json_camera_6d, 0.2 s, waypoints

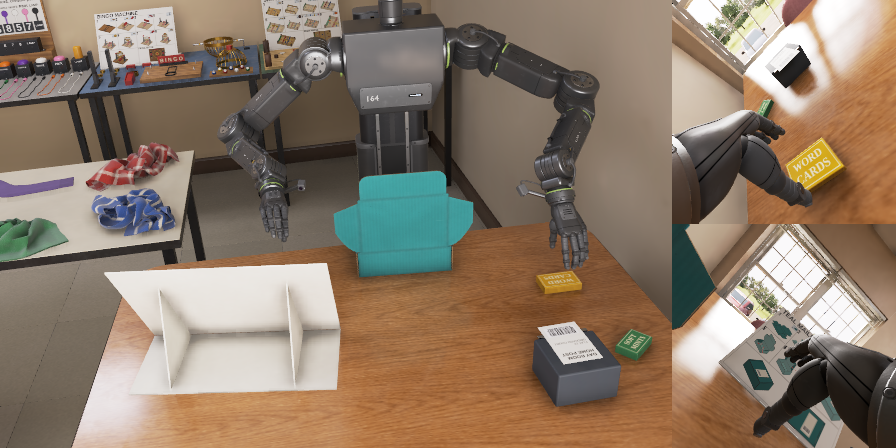R -122 28 1591, 15 98 -12, 8 -13 -99, 81, tips 13 -10 103, 17 89 104, 3 90 105, -11 90 102, -23 86 87. L 513 69 1553, 7 88 47, -14 -46 88, 79, tips 12 6 104, 18 -85 106, 4 -87 105, -11 -87 103, -23 -87 87. Base. Camera 1666, -8 -88 -47
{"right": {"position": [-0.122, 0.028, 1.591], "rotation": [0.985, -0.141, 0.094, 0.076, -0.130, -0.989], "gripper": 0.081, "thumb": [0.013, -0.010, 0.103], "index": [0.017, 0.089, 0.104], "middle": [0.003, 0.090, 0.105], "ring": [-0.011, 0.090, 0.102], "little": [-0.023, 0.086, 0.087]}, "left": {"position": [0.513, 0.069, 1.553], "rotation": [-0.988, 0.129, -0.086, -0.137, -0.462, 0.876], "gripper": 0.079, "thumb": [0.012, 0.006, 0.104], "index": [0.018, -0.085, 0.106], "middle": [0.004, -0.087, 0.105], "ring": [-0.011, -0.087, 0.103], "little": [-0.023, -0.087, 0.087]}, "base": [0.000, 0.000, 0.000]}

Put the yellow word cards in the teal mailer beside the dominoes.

{"right": {"position": [-0.122, 0.028, 1.591], "rotation": [0.985, -0.141, 0.100, 0.083, -0.123, -0.989], "gripper": 0.081, "thumb": [0.013, -0.011, 0.103], "index": [0.017, 0.089, 0.104], "middle": [0.003, 0.090, 0.106], "ring": [-0.011, 0.090, 0.102], "little": [-0.024, 0.089, 0.086]}, "left": {"position": [0.516, 0.129, 1.580], "rotation": [-0.988, 0.131, -0.086, -0.137, -0.463, 0.876], "gripper": 0.064, "thumb": [0.013, -0.004, 0.105], "index": [0.018, -0.083, 0.106], "middle": [0.004, -0.080, 0.105], "ring": [-0.011, -0.082, 0.102], "little": [-0.023, -0.081, 0.089]}, "base": [0.000, 0.000, 0.000]}
